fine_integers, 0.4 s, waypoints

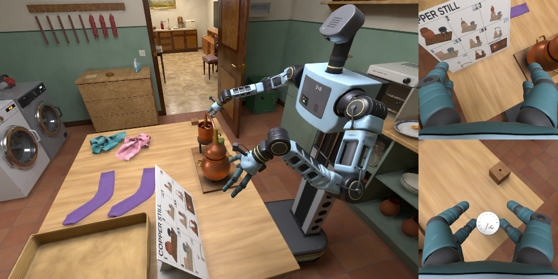R 517 -590 154, 49 -35 -80, -58 -81 0, 62, tips 18 -40 131, 19 39 131, -19 27 131, -19 -28 131. L 551 279 343, 56 -22 -80, -35 -94 1, 112, tips 19 74 127, 19 -73 127, -19 -73 127, -19 73 127. Base. Camera 691 786 867, -10 -82 -57, -99 13 -2
51727,-58954,15423,26692,-8571,9003,6230,1836,-3952,13095,1857,3899,13098,-1857,2710,13092,-1857,-2772,13110,55052,27928,34308,28257,-5058,9401,11170,1866,7358,12663,1857,-7267,12700,-1857,-7331,12689,-1857,7330,12706,0,0,0

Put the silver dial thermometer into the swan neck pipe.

51708,-58999,15389,26718,-8488,8946,6295,1837,-3949,13034,1857,3954,13068,-1857,1492,12792,-1857,-1545,12811,55079,27842,34320,28246,-5057,9401,11128,1865,7361,12659,1857,-7256,12709,-1857,-7344,12658,-1857,7311,12714,-3064,12140,-602
